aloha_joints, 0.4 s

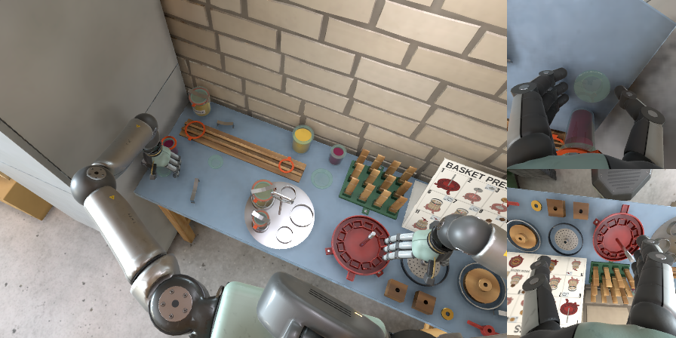R joints 142 63 -127 142 -80 22 73, 351 -290 267, -1 0 -100, 0 100 0, 126, tips 0 -75 145, 23 74 147, 0 74 147, -23 74 147. L joints 92 59 -125 69 -60 12 22, 524 543 24, -1 0 -100, -16 99 0, 72, tips 0 46 145, 23 -44 147, 0 -44 147, -23 -45 147. Torso joints 781. Base. Camera 50 68 1291, 40 11 -91, 24 -97 -1
[1.614, 1.033, -2.177, 1.206, -1.048, 0.216, 0.381, 0.57, 0.000, 0.046, 0.145, 0.023, -0.044, 0.147, 0.000, -0.044, 0.147, -0.023, -0.045, 0.147, 2.484, 1.091, -2.222, 2.472, -1.390, 0.388, 1.282, 1.00, 0.000, -0.075, 0.145, 0.023, 0.074, 0.147, 0.000, 0.074, 0.147, -0.023, 0.074, 0.147, 0.781, 0.000, 0.000, 0.000]

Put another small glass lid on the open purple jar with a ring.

[1.604, 1.029, -2.175, 1.200, -1.039, 0.216, 0.382, 0.54, 0.000, 0.042, 0.145, 0.023, -0.041, 0.147, 0.000, -0.041, 0.147, -0.023, -0.042, 0.147, 2.484, 1.091, -2.222, 2.472, -1.390, 0.389, 1.282, 1.00, 0.000, -0.075, 0.145, 0.023, 0.074, 0.147, 0.000, 0.074, 0.147, -0.023, 0.074, 0.147, 0.781, 0.000, 0.000, 0.000]
